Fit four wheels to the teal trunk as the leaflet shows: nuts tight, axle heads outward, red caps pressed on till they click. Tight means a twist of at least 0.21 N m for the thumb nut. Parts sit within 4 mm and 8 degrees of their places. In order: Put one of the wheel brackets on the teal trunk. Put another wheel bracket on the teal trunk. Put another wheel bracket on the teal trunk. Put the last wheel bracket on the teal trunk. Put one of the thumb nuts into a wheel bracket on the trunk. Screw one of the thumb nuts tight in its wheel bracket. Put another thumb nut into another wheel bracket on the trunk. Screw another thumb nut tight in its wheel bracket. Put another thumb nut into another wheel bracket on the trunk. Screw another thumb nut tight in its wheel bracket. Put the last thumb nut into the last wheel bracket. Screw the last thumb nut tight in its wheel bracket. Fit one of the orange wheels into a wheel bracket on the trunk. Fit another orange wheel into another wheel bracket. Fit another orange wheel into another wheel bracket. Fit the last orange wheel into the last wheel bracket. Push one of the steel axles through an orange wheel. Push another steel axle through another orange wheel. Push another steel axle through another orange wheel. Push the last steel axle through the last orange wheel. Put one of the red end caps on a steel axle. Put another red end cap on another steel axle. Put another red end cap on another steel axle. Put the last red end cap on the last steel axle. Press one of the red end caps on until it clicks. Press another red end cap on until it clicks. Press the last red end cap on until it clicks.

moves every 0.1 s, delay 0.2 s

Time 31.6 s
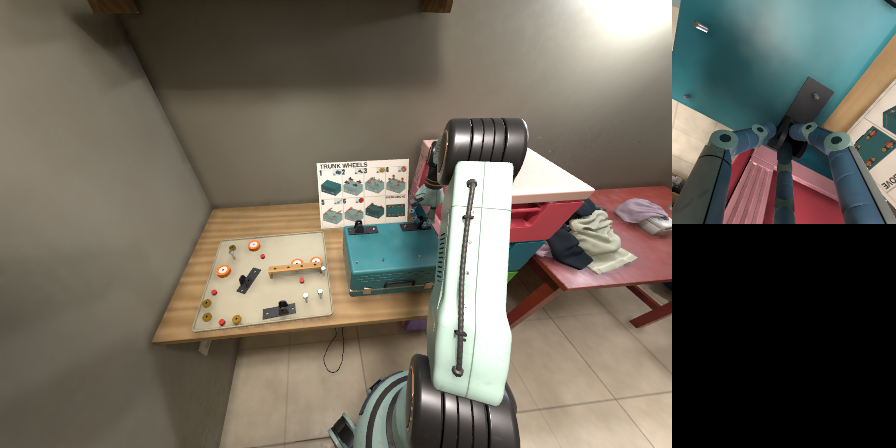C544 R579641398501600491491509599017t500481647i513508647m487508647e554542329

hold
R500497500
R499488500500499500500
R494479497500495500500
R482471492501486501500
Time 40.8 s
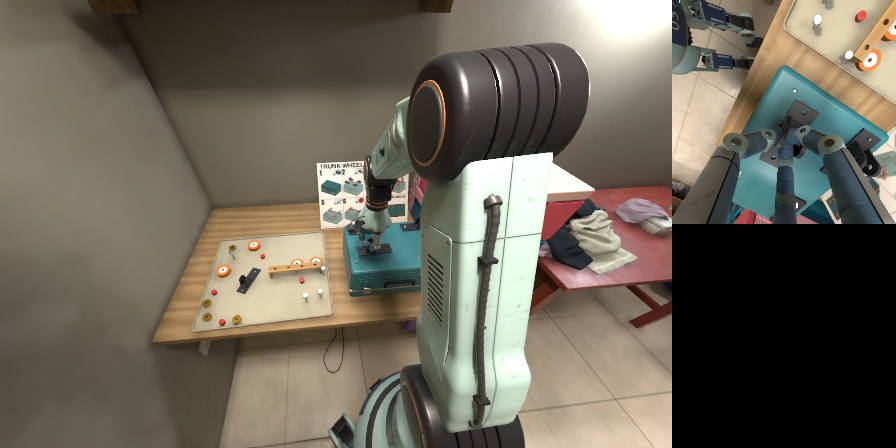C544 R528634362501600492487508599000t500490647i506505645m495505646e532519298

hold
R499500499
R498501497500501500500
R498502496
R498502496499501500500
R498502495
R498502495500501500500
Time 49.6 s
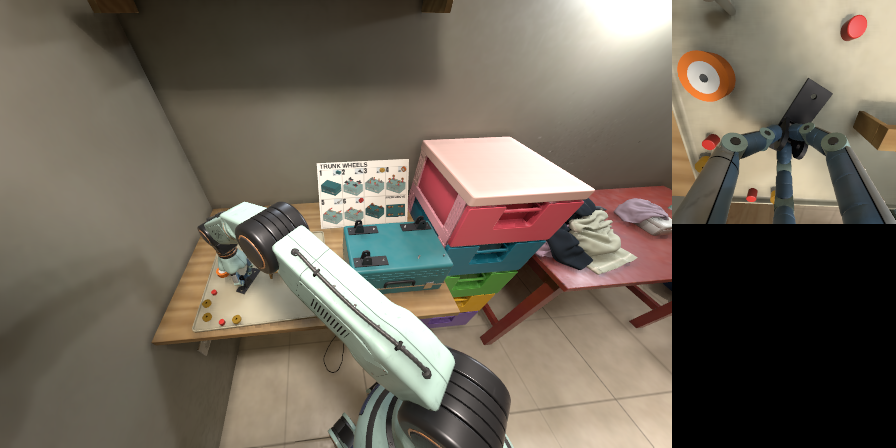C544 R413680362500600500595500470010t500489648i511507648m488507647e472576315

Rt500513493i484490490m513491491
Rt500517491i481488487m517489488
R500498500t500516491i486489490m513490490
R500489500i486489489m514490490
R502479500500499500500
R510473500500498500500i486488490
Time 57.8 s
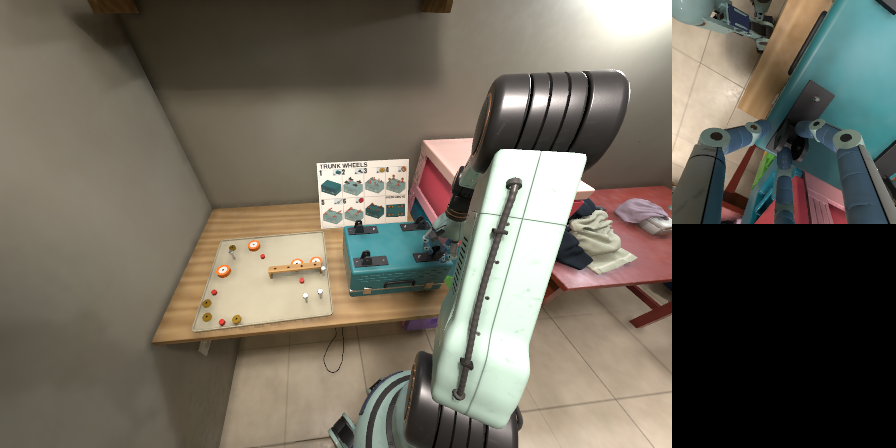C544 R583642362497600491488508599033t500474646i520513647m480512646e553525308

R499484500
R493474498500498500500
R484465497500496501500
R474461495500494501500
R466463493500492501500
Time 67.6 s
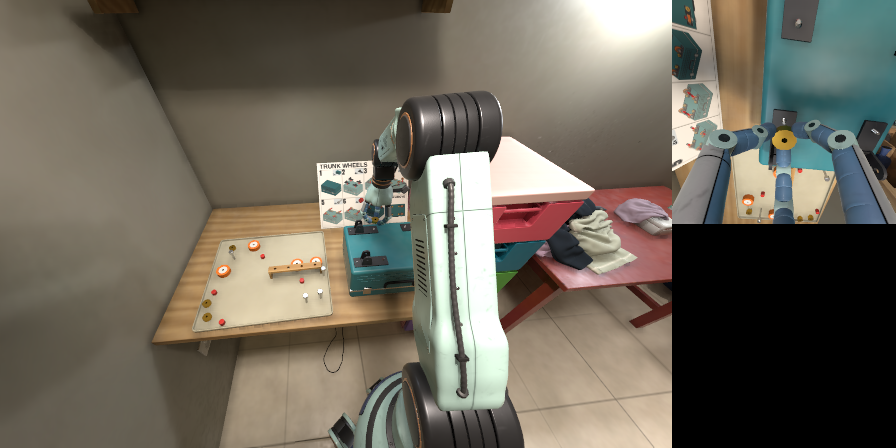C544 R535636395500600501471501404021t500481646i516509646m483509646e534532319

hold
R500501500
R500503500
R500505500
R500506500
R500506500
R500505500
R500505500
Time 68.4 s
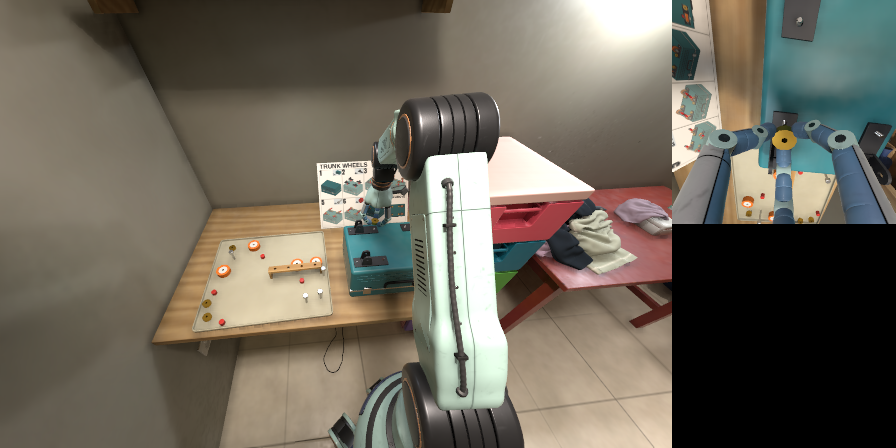C544 R535638395500600501471501404021t500481646i516509646m483509646e534532320

R500505500
R500505500
R500505500
R500505500
R500506500
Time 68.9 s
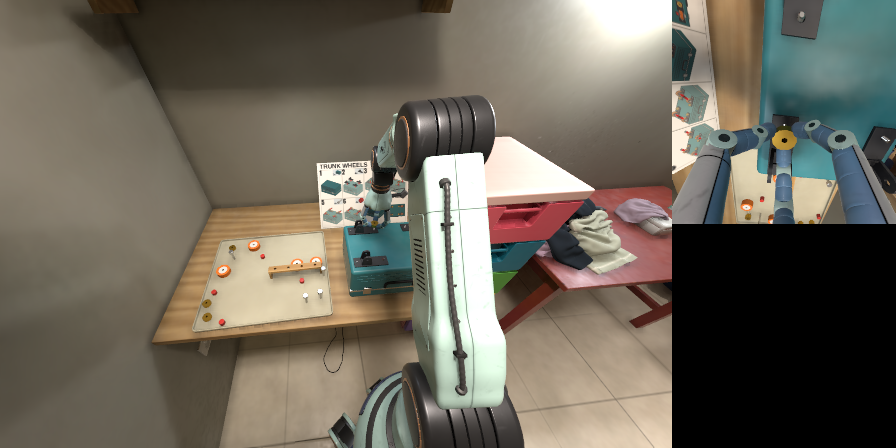C544 R535641395500600501471501404021t500481646i516509646m483509646e534533321

R500506500
R500505500
R500503500
Rt500508497i487493494
Rt500510496i485492492m513493494
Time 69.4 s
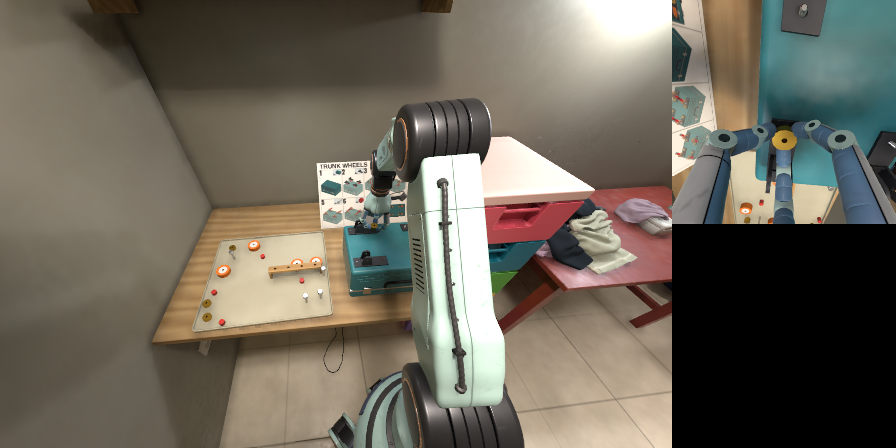C544 R535644395500600501471501404021t500481646i516509646m483509646e534534322

R500502500t500511495i484491491m515493493
Ri483491491m516492492
R500502500500504500500m515492492
R500502500500512500500i484492491m515493493
R500502500499524500500
R500502500499540500500
R500502500500550500500
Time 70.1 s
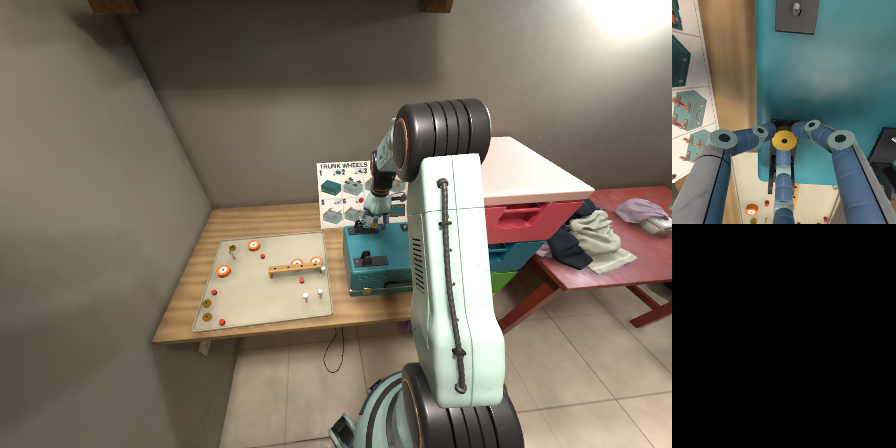C544 R535644395500600501464501407021t500482646i516509646m484509646e534534322

R500502500500552500500
R500502500500552500500
R500502500500553500500
R499502500500554500500
R499502500500554500500i484492492m513493493
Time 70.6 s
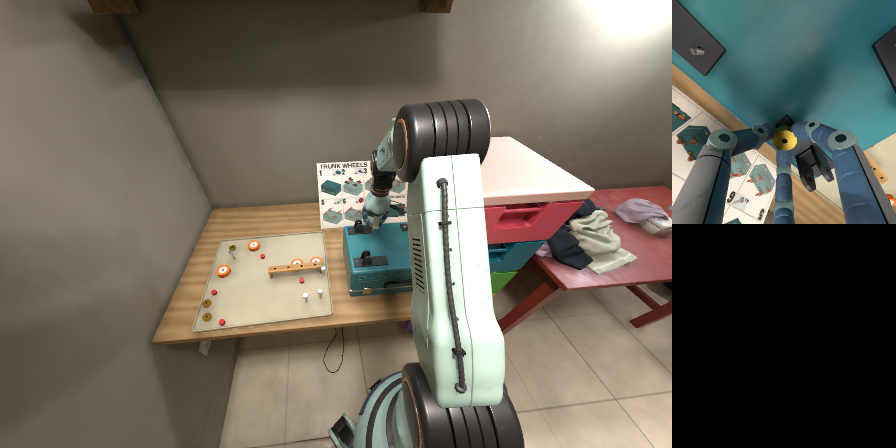C544 R535644395500600501405500469021t500482646i516509646m484509646e534535322

R500502500500552501500
R500502500500553501500
R499502500500554500500
R499502501500553500500
R499502501500552500500
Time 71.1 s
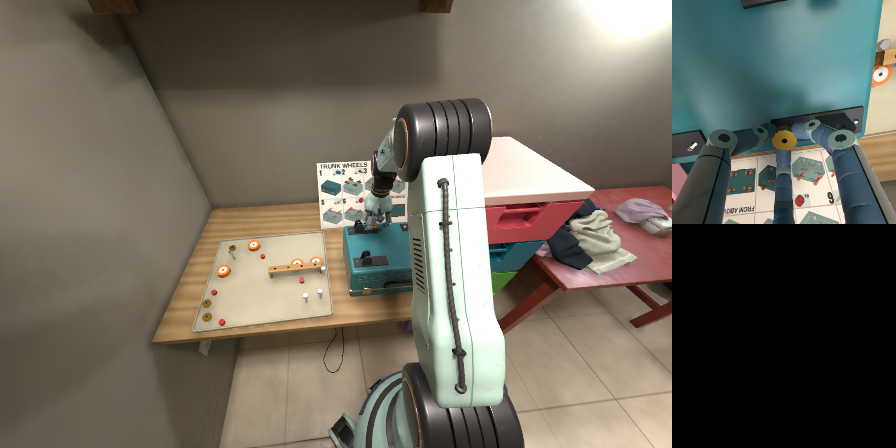C544 R535644395499600501417499555021t500482646i516509646m484509646e534534322

R500502501500553501500
R500502501500553501500
R500501501500553500500
R499502501500553500500
R499502501500554500500
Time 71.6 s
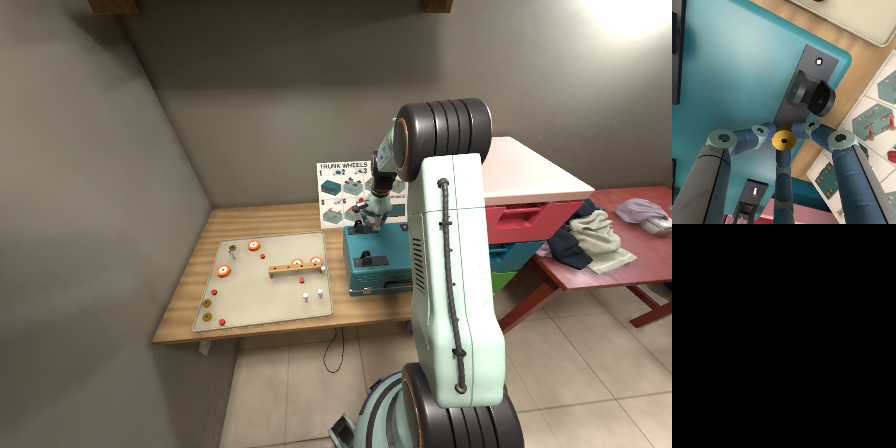C544 R535644395500600501502499600021t500481646i516509646m484509646e534534322

R500501501500553500500
R500501501500553500500
R500501501500553500500
R500501501500553500500
R500501501501553500500
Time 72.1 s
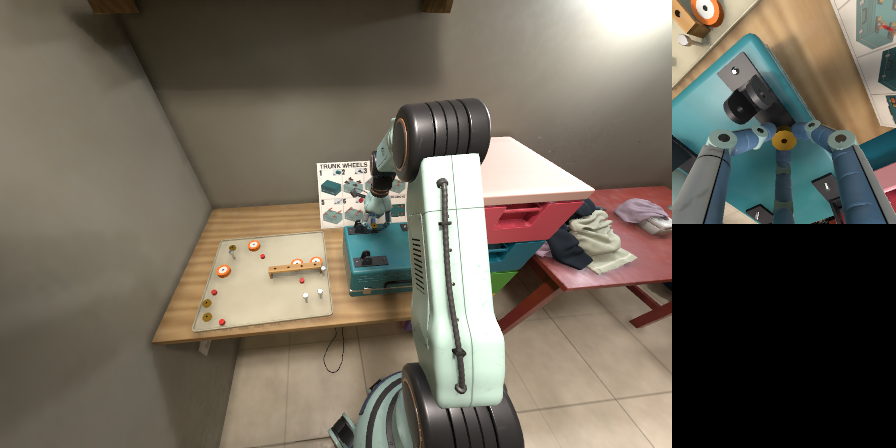C544 R535644395500600501590499543021t500482646i516509646m483509646e534534322

R500501501501553500500
R500501500500553500500
R500501500500553500500
R500501500500553500500
R500501500500553500500
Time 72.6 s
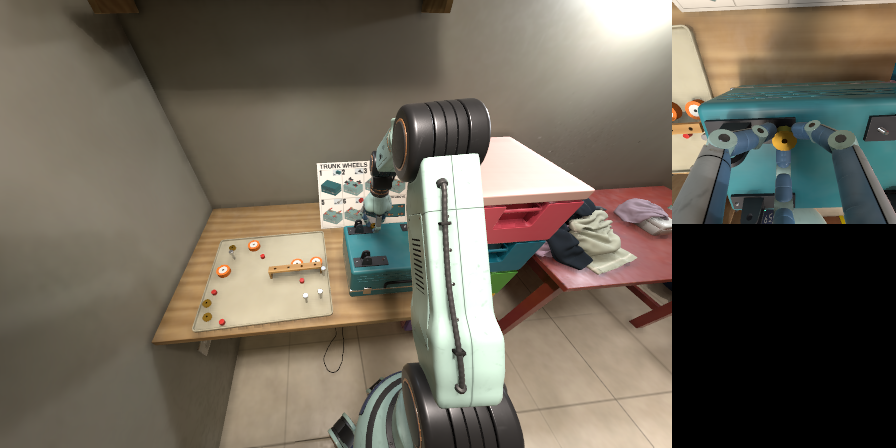C544 R535644395501600501585500448021t500482646i516509646m483509646e534534322

R500501500500541500500
R500501500500519500500
hold
hold
Rt500508497i488494495m510495496
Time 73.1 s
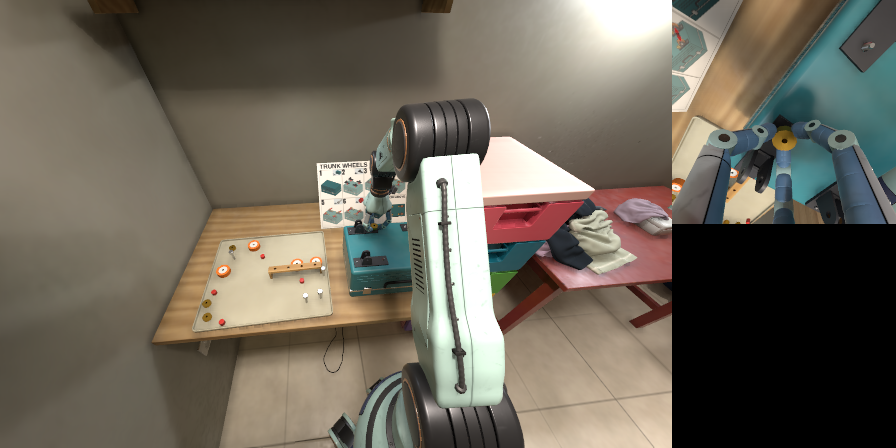C544 R535644395501600501524501403021t500482646i516509646m483509646e534535322

R500501500500498500500t500503499i496498498m504498499
R500500500499494500500t500499500i501500500m499501500
R500498500499487501500t500497500i503501500m497502500
R501495500500470501500t500495500i504502500m496503500
R501492500500452501500
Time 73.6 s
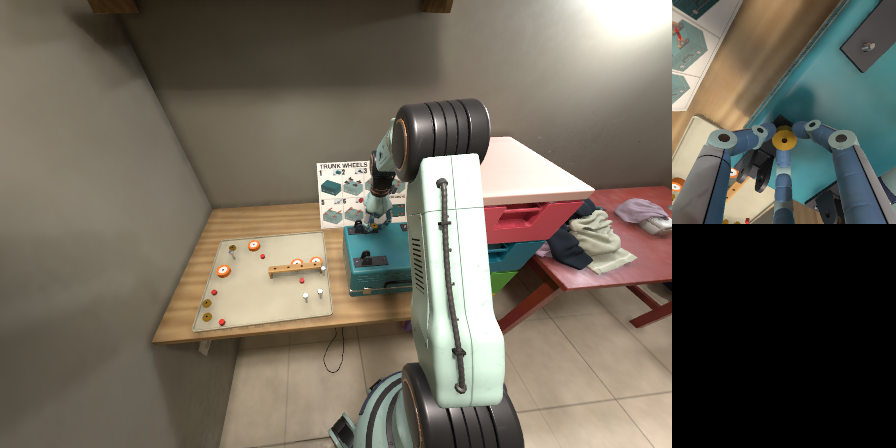C544 R535644395501600500528500404023t500481646i517510646m483509646e534535322

R500494500500444500500t500498500
R500498500500443500500t500499500i502501500
R500500500500443500500t500499500i501501500m499501500
R500500500500443500500t500498500i501501500
R500500500499444500500
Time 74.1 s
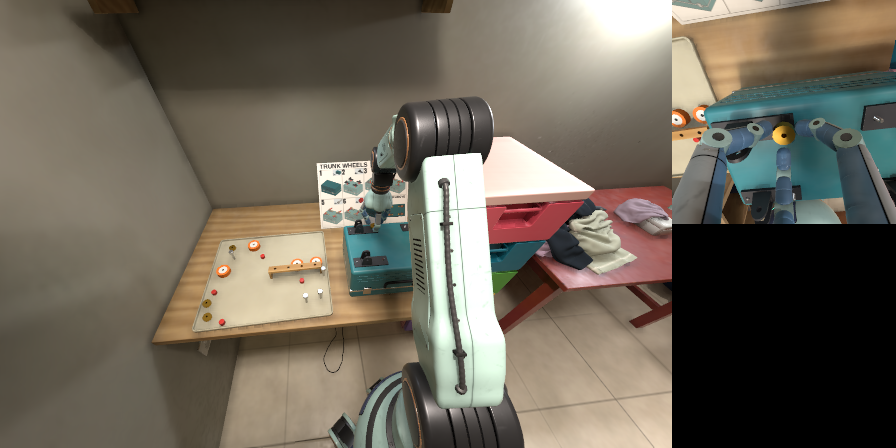C544 R535642395500600500591500458032t500476646i521512646m479512646e534534321

R500500500499443501500
R500500500500443501500
R501500500500443501500
R500500500500443500500
R500500500500443500500
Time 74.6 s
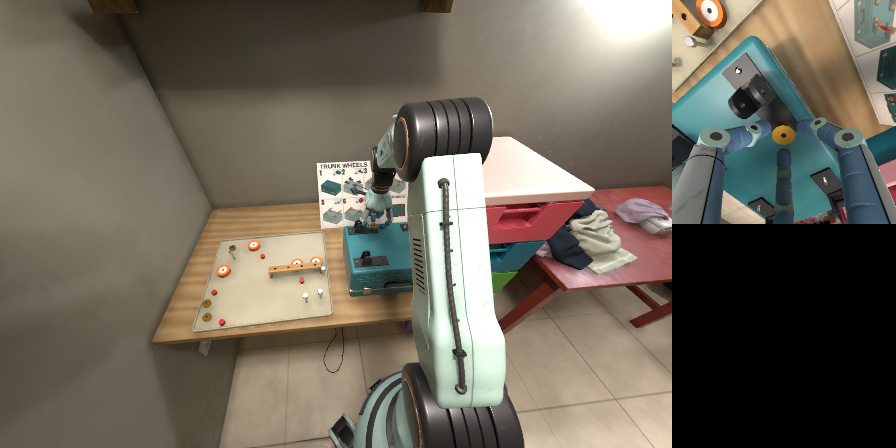C544 R535642395500600499586500552035t500474646i522512646m478513646e534534321

R500500500500444501500
R500500500500443501500
R500500500500444500500
R500500500500444500500
R500501500500443500500
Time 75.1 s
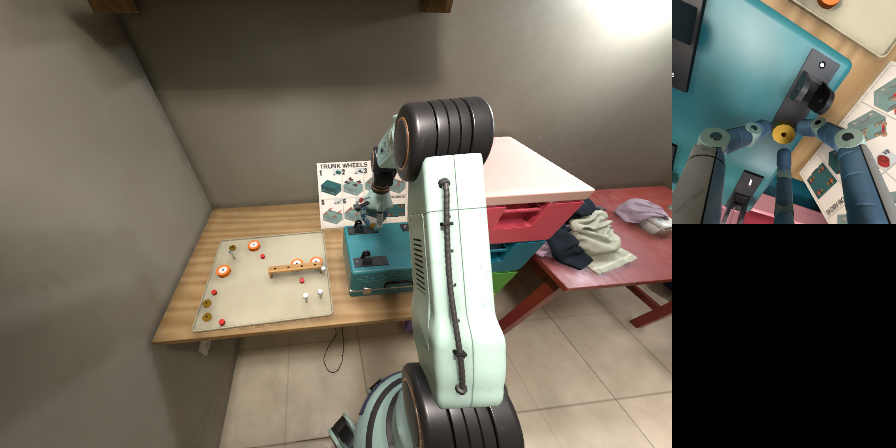C544 R535641395500600500493500600035t500474646i522513646m478513646e534534321

R500501500500443500500
R500500500500443500500
R500500500500443501500
R500500500500444501500
R500500500500443500500
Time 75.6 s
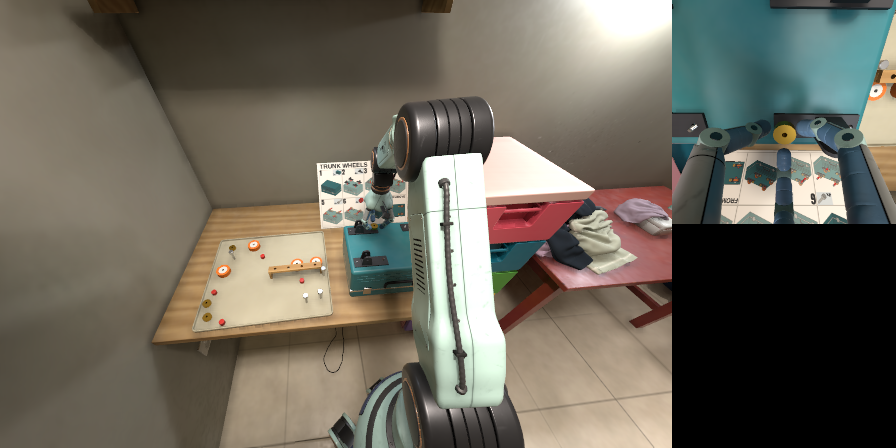C544 R535642395500600500405500530035t500474646i522513646m478513646e534534321

R500500500500442500500
R500500500500442500500
R500501500500443500500
R500502500500448500500
R499502500500468500500
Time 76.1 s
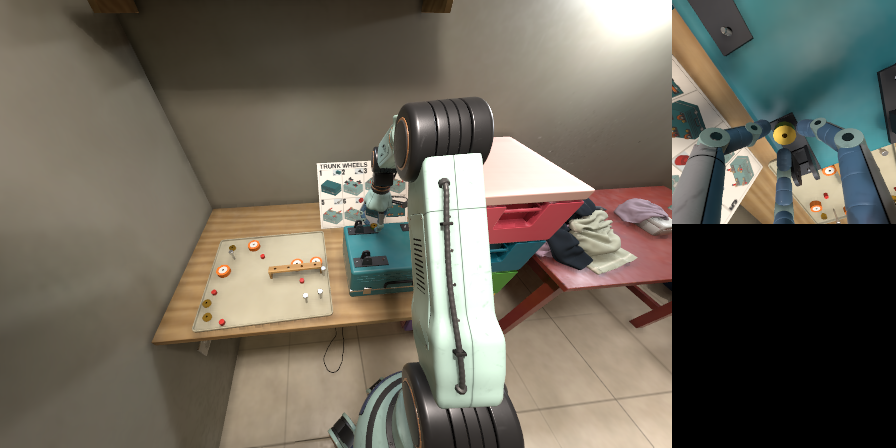C544 R535642395500600500429500429035t500474646i522513646m478513646e535534321

R500500500500489500500
hold
R500500500
Rt500503500i497498500m503498500
R500501499i496498500
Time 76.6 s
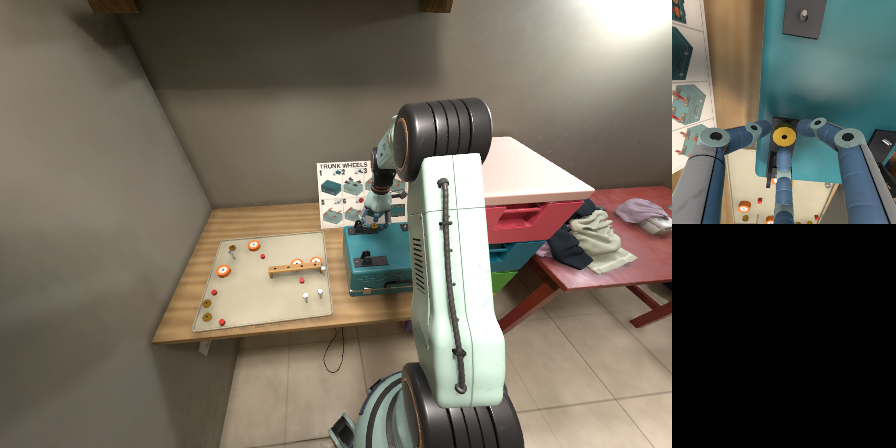C544 R535642395500600500473500404034t500474646i522513646m478512646e534534322

R500502499t500504500m504498500
Rt500504500i496498500m504498500
R500502500i496498500m504498500
R500502500500501500500t500504500i496498500m499500500
R500503500500503500500t500501501i501500500m499500500
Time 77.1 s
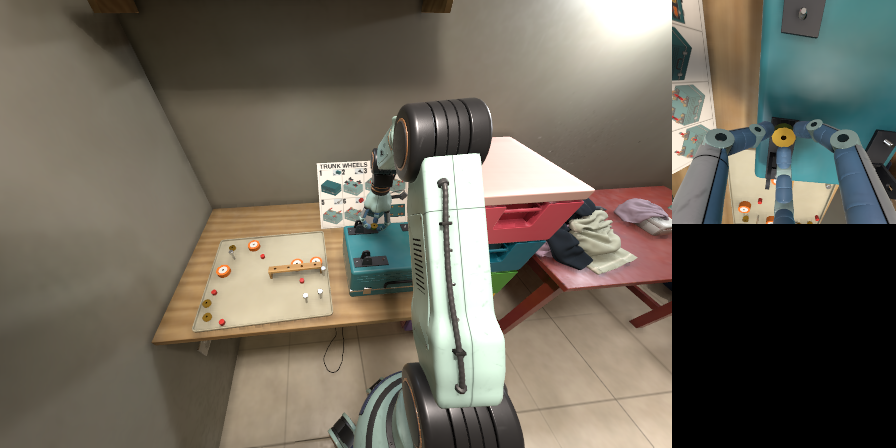C544 R535643395500600500472500404025t500479646i518510646m482510646e534534322

R500502500500509500500t500503499i495497498m506496498
R500501500500517500500t500507496i490494494m512493494
R500500500500531500500
R501500500501545500500i490495495
R501500500501551499500t500508497i489495495m510493495
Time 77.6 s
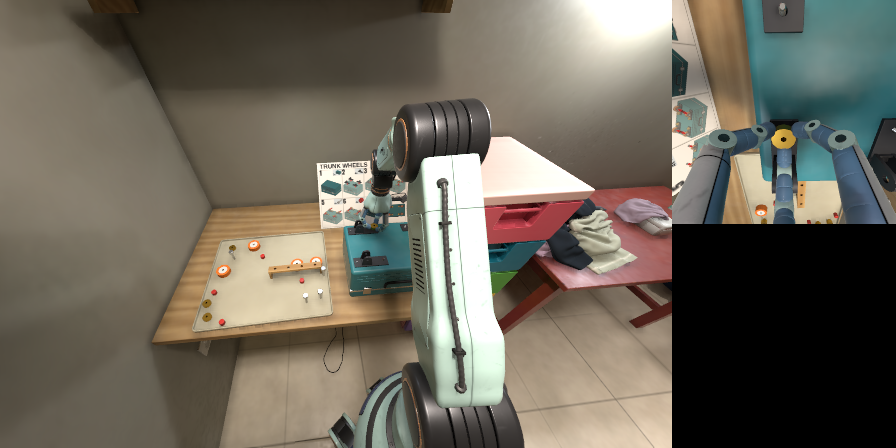C544 R535644395500600500453500412022t500481646i516509646m483510646e534535322

R501499501500552499500t500509496i488494494m512491494
R500499501500552500500t500510496i487493494m513490493
R501500500500552500500i487492493m514490492
R501499500500552499500
R501499500500552499500
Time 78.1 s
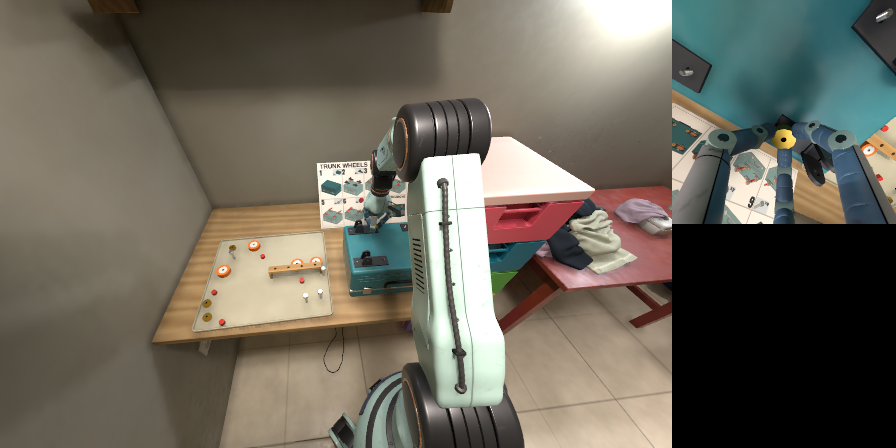C544 R535644395500600500401500489021t500481646i516509646m484510646e534534322

R501500500500552500500
R501499500500552500500
R501499500500552499500
R501499500500552499500
R501499500500552500500i486493493m512489493
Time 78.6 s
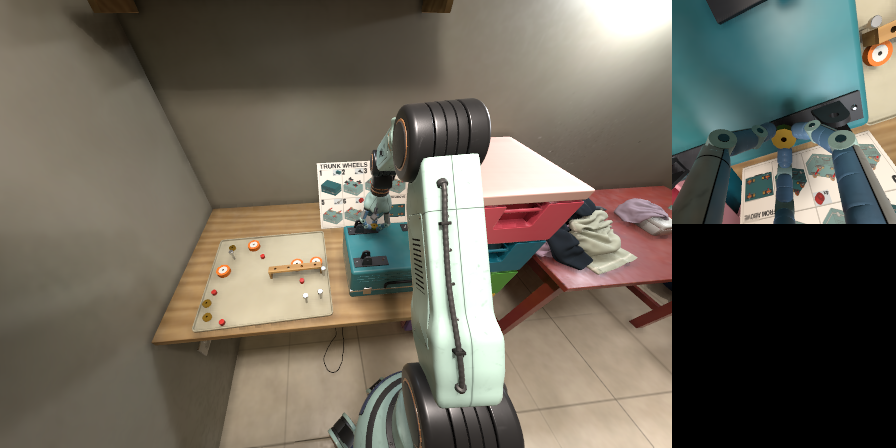C544 R535644395501600500437500578021t500481646i516509646m484510646e534534322

R501499500500551500500
R501499499500552499500
R501499499500552499500
R500499499500552500500
R500499499500551500500
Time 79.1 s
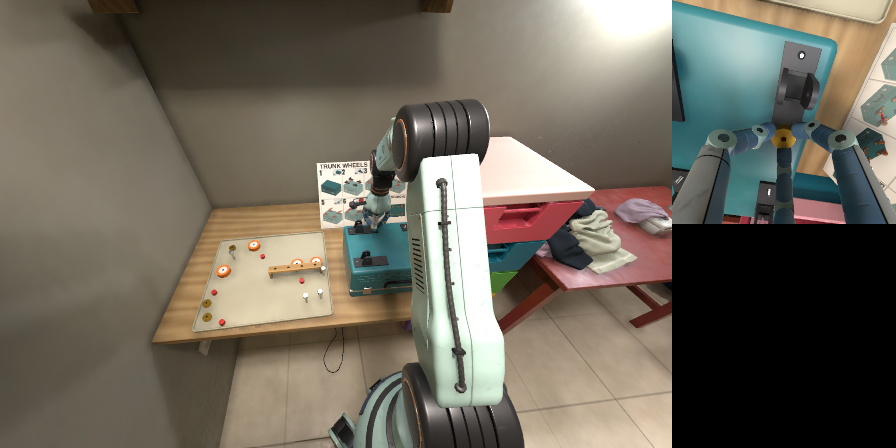C544 R535644395501600500522500598021t500481646i516509646m484510646e534535322

R500499499500552500500
R500499499500552499500
R500499499500552499500
R500499500500552500500
R500499500500553500500
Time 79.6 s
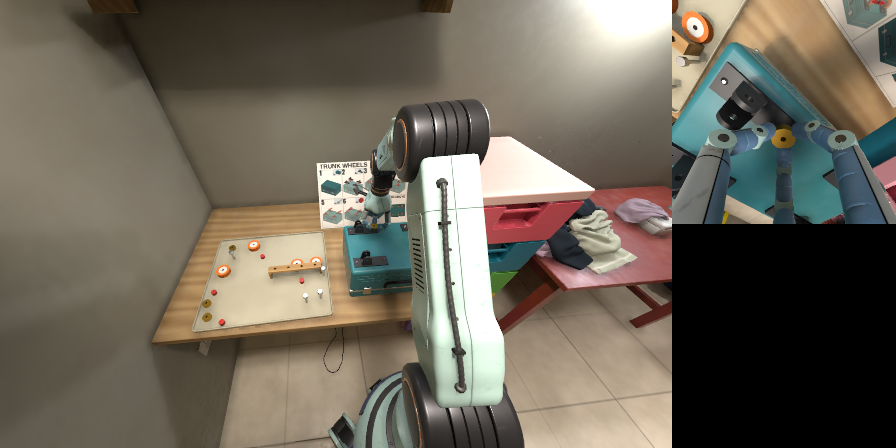C544 R535644395500600499594500535021t500481646i516509646m484509646e534535322

R500499500500553499500
R500499500500552499500
R500499500500552500500
R500499500500553500500
R500499500500549499500
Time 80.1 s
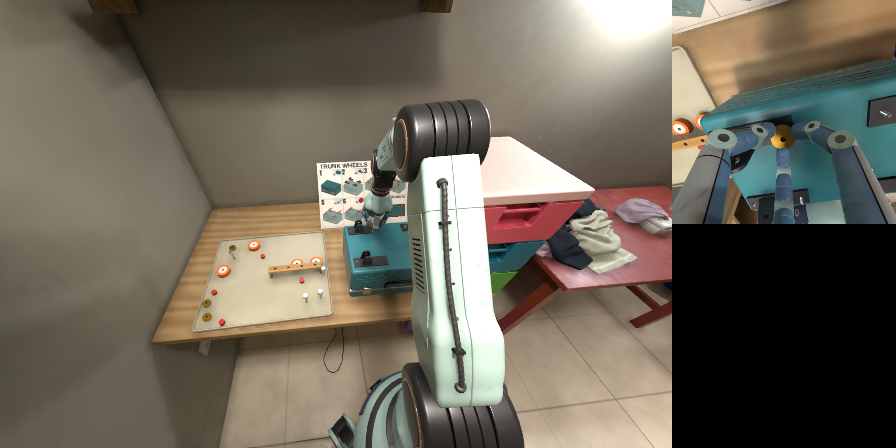C544 R535644395500600499574500432021t500481646i515509646m483509646e535535322

R500499500500532499500t500511495i488493494
R500499500500512500500
R500499500500502500500
hold
Rt500509496i490494495m511492494
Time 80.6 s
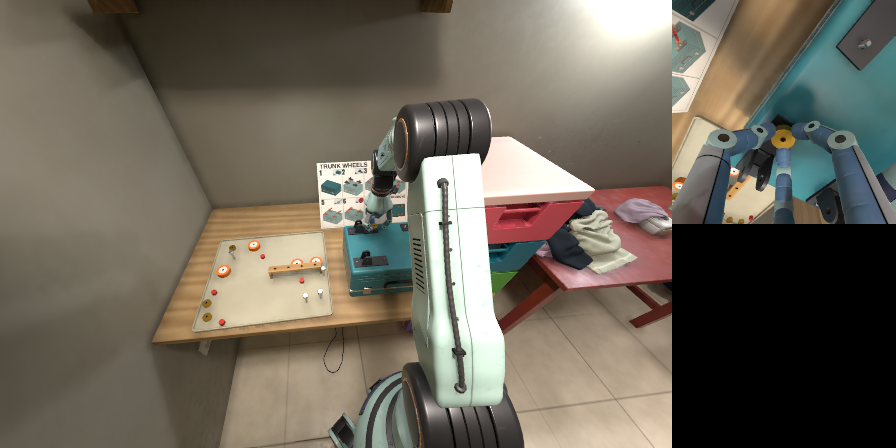C544 R535644395499600500524500403021t500481646i515509646m483509646e535535322

R500499501500499500500t500503498i496498498m504497498
R500499501500497500500t500499500i501500500m499500500
R500498500500494500500t500497500i503501500m498501500
R500496500500489500500t500495500i504502500m496502500
R500494500500472499500
R500494500500454499500t500498500
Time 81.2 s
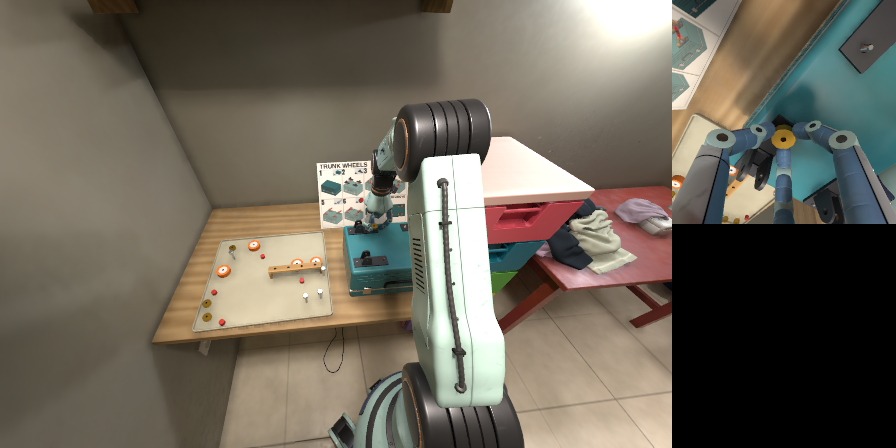C544 R535644395500600500527500404024t500480646i516510646m482510647e534535322

R500496500500445500500t500499500i503501500
R500498500500443501500m499501500
R500499500500444501500t500499500
R500500500500443501500
R500500500500443500500t500499501
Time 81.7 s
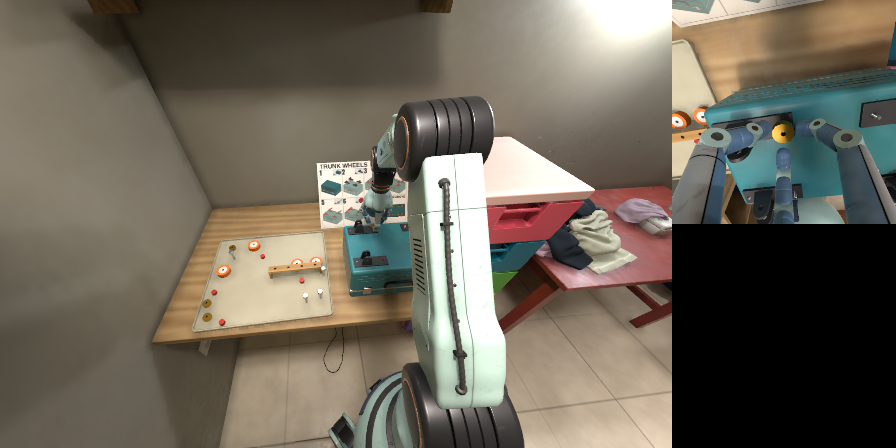C544 R535641395501600500584499446032t500476646i520512646m478512646e534534321

R500500500500444500500
R500500500500443501500
R500500500500443501500
R500500500500444500500
R500500500500443500500
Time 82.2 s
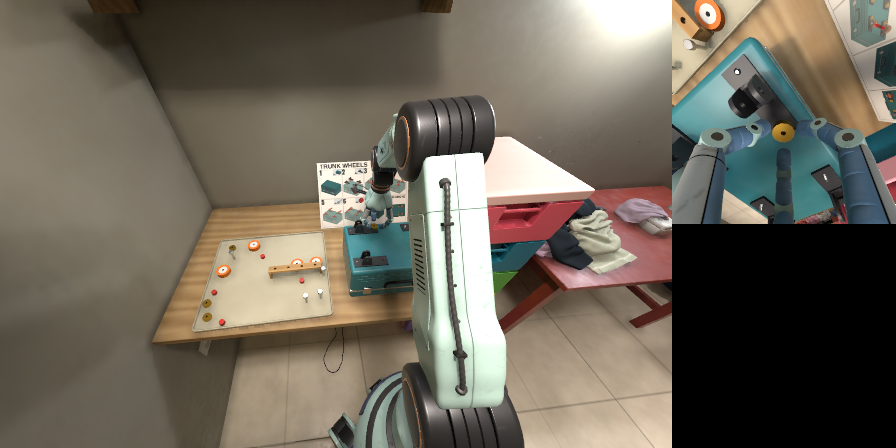C544 R535641395500600501587500550035t500474647i522513646m478513647e534533321

R500500500500443500500
R500500500500443500500
R500500500500443500500
R500500500499444501500
R500500500499443500500
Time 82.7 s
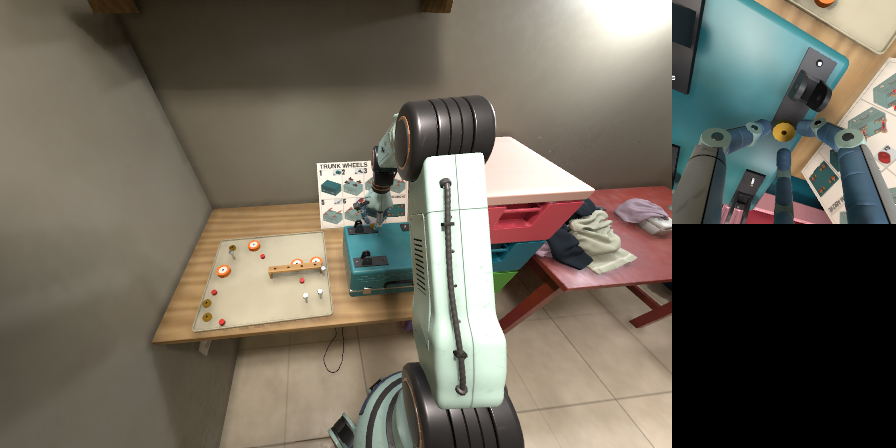C544 R535641395500600501496499600035t500474647i522513646m478513647e534533321

R500501501500443500500
R500500500500443501500
R500500500500443501500
R500500500500444500500
R500500500500443500500
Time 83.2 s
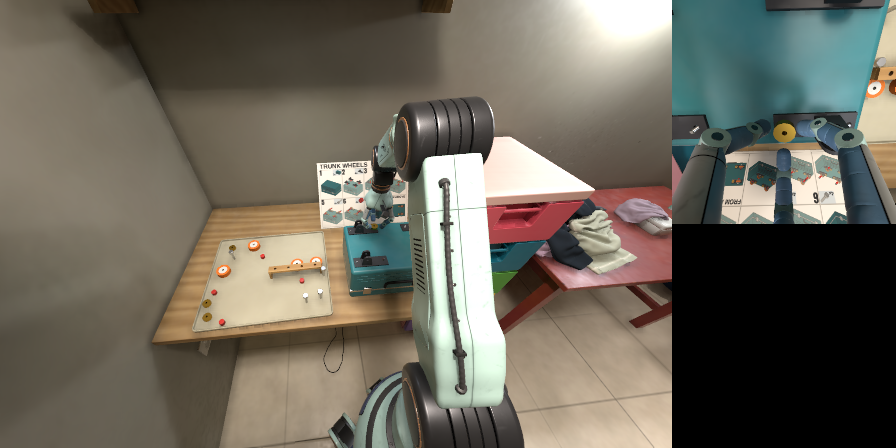C544 R535641395499600499406500533035t500474647i522513646m478513647e535534321

R500500500500443500500
R500500500500444501500
R500501500500443501500
R500502500501445500500
R500502500501465500500
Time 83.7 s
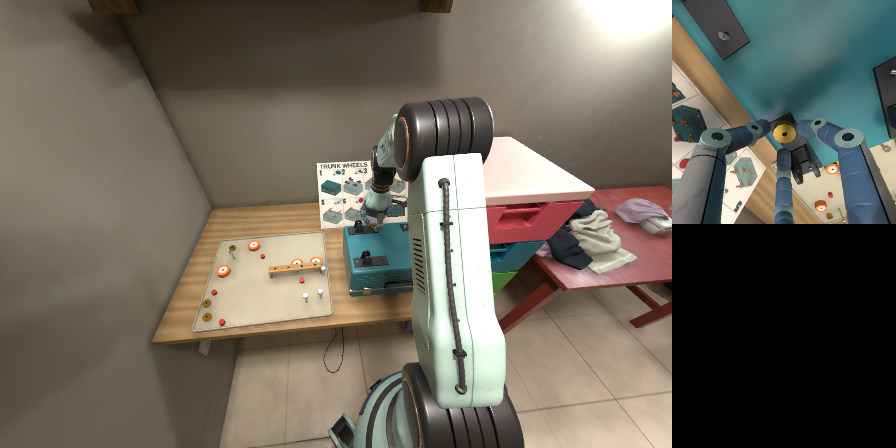C544 R535641395500600499426499432035t500474647i522513646m478513647e534534321

R500500500500488500500
R500500500
hold
Rt500505500i497498501m504498500
R500502499t500506500
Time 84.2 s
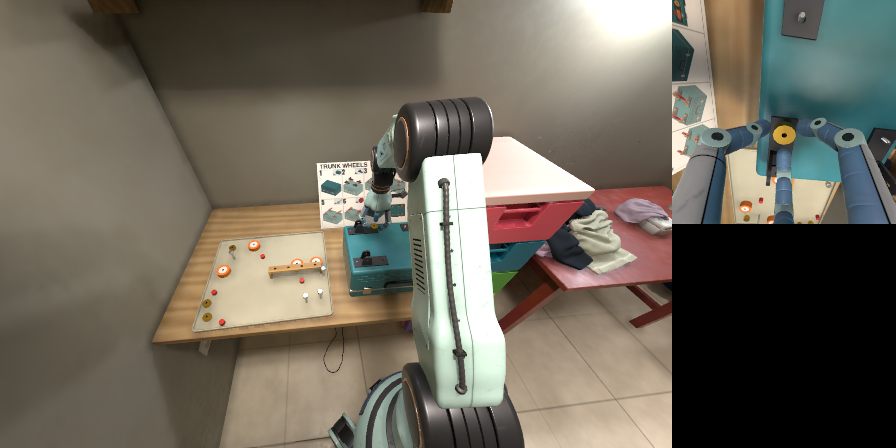C544 R535641395500600500472500404035t500474647i522513646m478513647e534534321

R500504499t500506500i496498500m504498500
R500504500t500506500i495497500m504498500
R500503500t500506500i495497500m504498500
R500503500500502500500t500500499i495497500m502499500
R500503499500504500500t500504497i495497497m505497497
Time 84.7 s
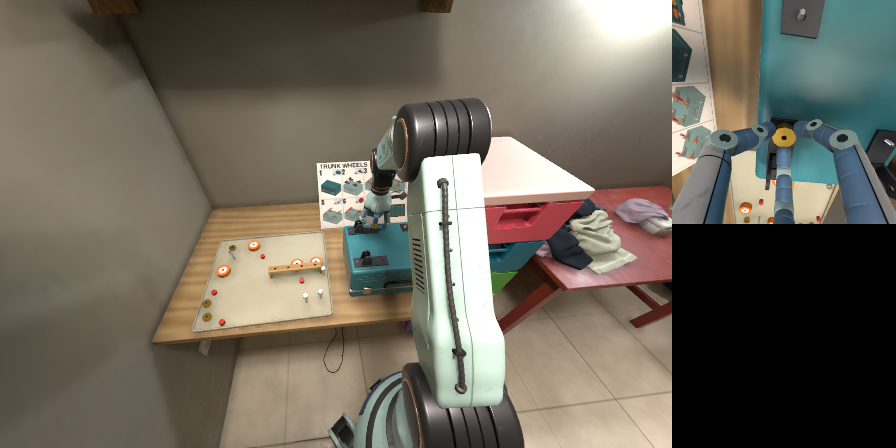C544 R535643395501600500471500404024t500481647i518510647m482511647e534534322

R500503499500509500500t500509495i489494493m511493494
R500502500500517500500t500514494i485493491m515491491
R500501500500531500500
R500500500500544500500t500512495m514491493
R500500500500550499500i485495493
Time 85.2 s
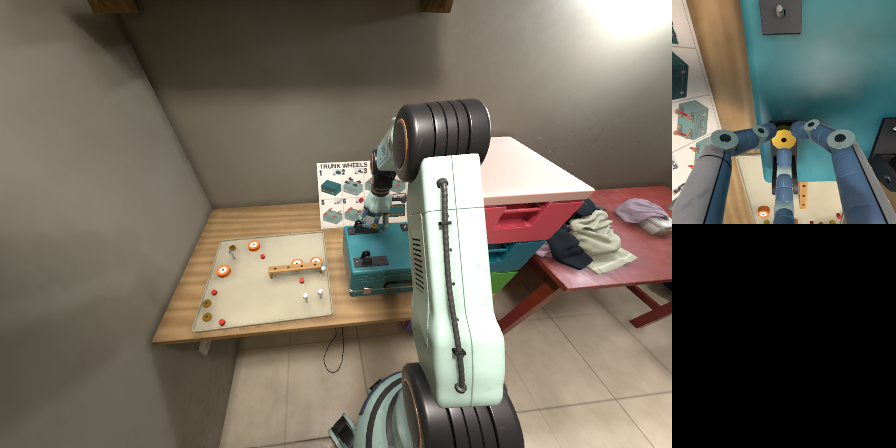C544 R535644395500600500451500413021t500482646i516508646m483510646e534535322

R500500500500552499500
R499500500500552500500
R500500501500553500500
R500500501500552499500
R500500501500552499500m514489492
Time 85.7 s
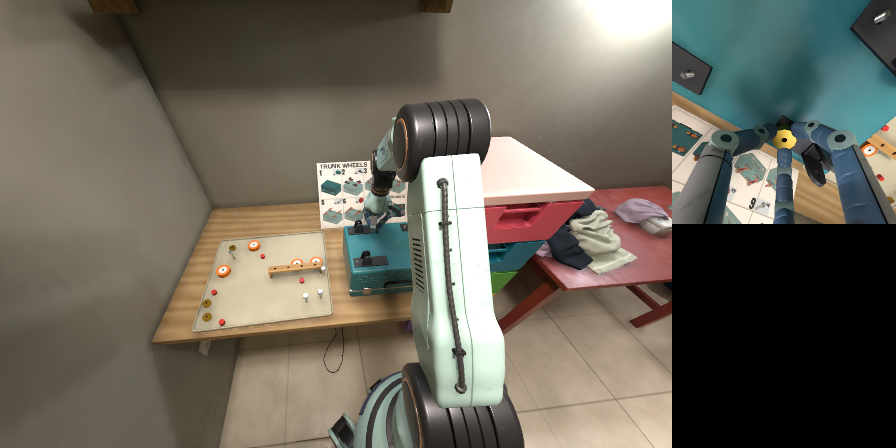C544 R535644395500600500401500490021t500483646i516509646m483510646e534535322

R500500501500553500500
R500500501501552500500
R500500501501552499500
R501500501500552499500
R501500501500552500500
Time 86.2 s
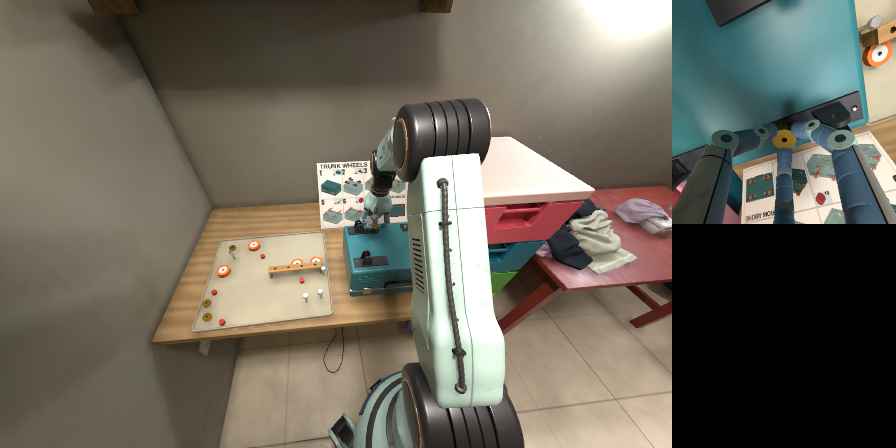C544 R535644395500600500437500578021t500483646i516509646m483510646e534534322

R501500501500552500500i484495492m513489492
R501500501500552499500
R502500501500552499500
R502500501501551499500
R502500500501552499500
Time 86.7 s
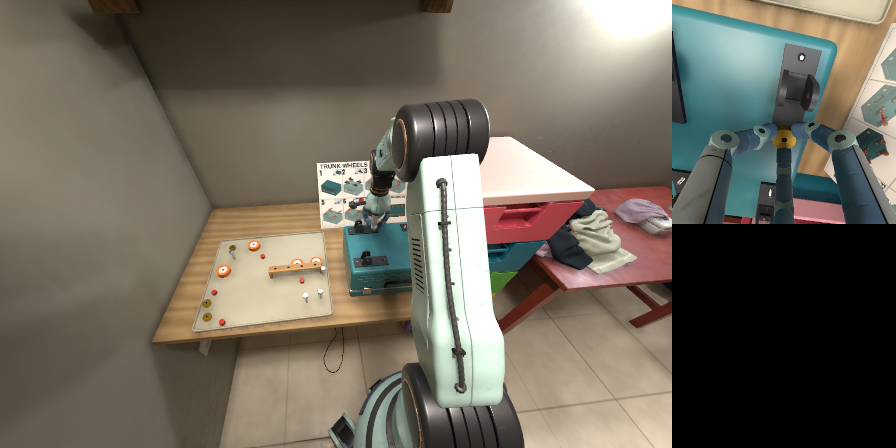C544 R535644395501600499531500595021t500483646i516509646m483510646e534535322

R502500500500553500500
R502500500500552500500
R502500499500552499500
R502500499500552499500
R502500499500552499500
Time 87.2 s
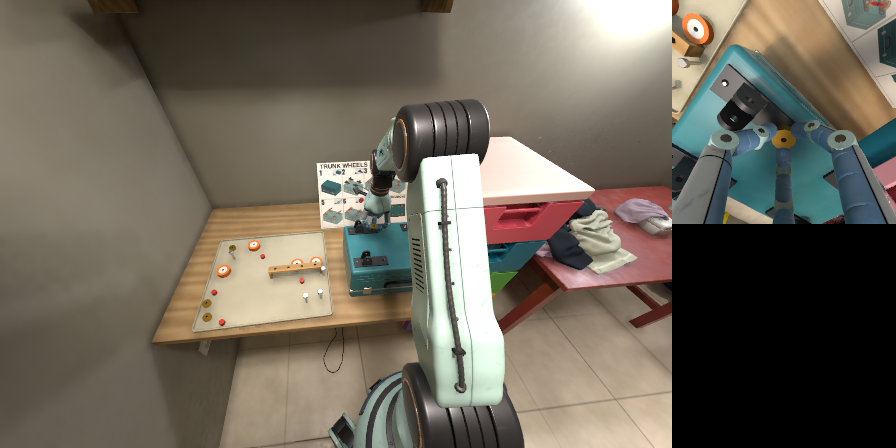C544 R535644395500600500597500525021t500482646i516509646m483509646e534535322

R501500499500553499500i485496493
R501500499500553499500
R501500499500551499500
R501500498500551499500
R500500498500550499500
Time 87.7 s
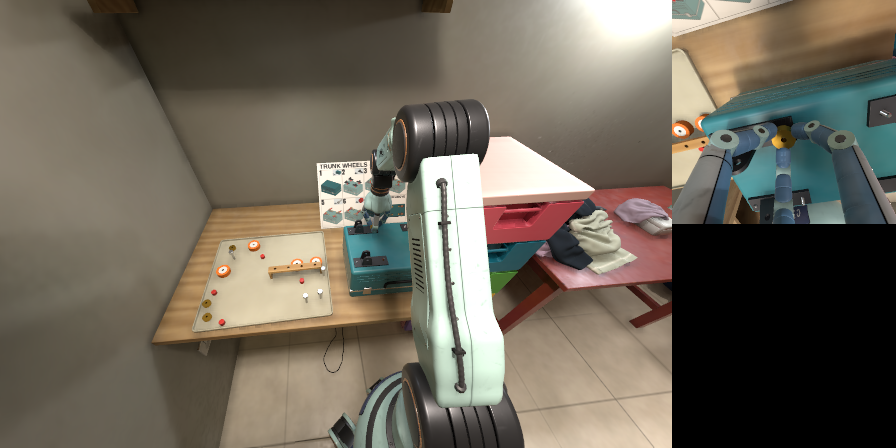C544 R535644395500600500573500432021t500482646i515509646m482509646e534535322

R500500499500532500500
R500500499500511500500
hold
hold
R500500499500499500500t500509496i489496495m512493494
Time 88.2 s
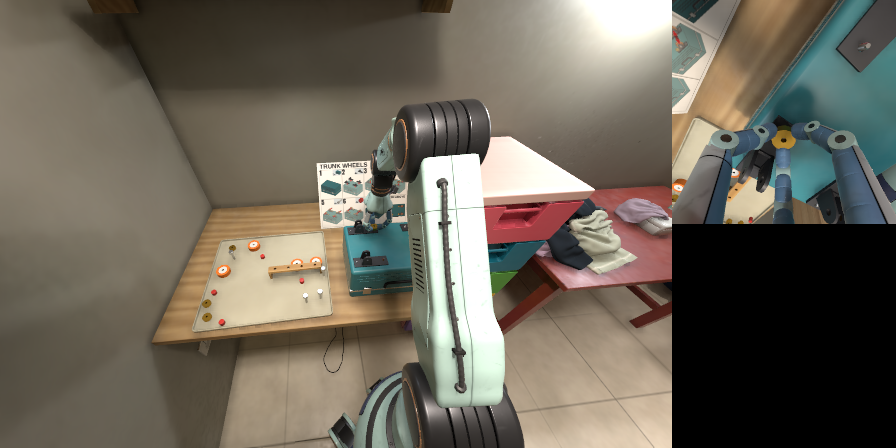C544 R535644395500600500524500403021t500482646i515509646m482509646e534535322

R500499499500497500500t500504498i496498498m505497498
R499498499500493500500t500499500i501500500m499500500
R499497499500487500500t500497500i503502500m498502500
R500494499500470500500t500496500i504503500m496503500
R500493499500452500500i503502500
R500495499500445500500m499501500
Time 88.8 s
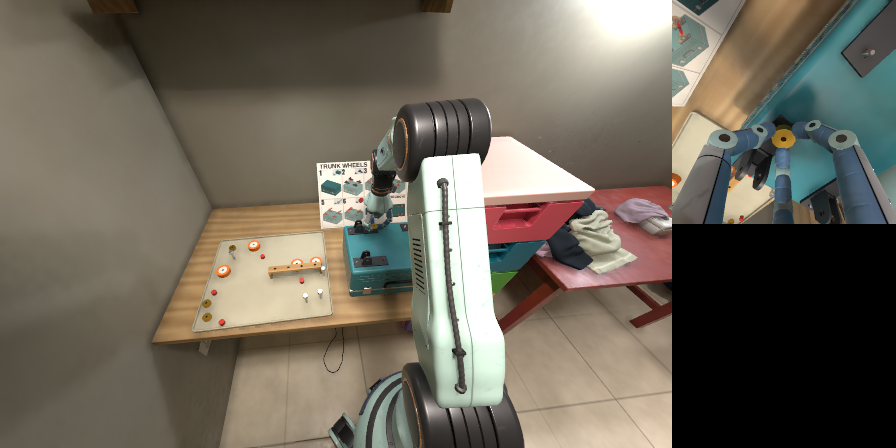C544 R535643395500600500534500406025t500480647i517510646m481509646e534534322

R500498500499443501500t500498500i502501500
R500499500499443501500t500498500
R500500500500443500500m500501500
R500500500501443500500
R500500500500443501500
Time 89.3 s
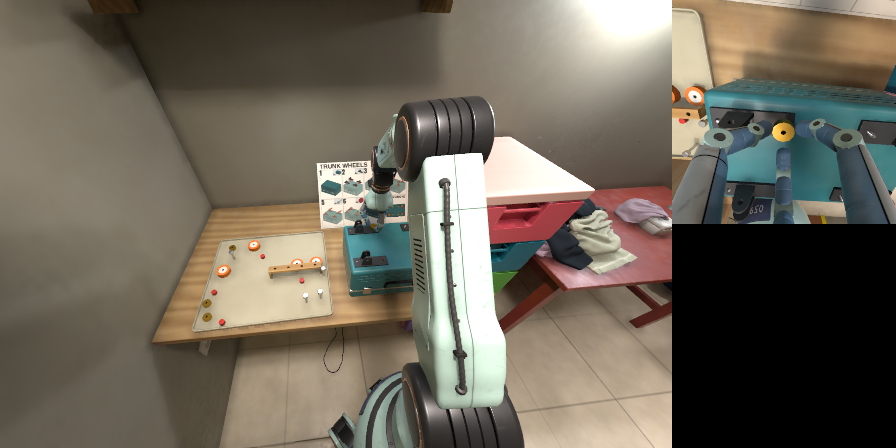C544 R535641395500600500598500478032t500476647i520512646m479512646e534534321

R500500500500443501500
R500501500500444500500
R500500500500443500500
R500500500500443500500
R500500500500443500500
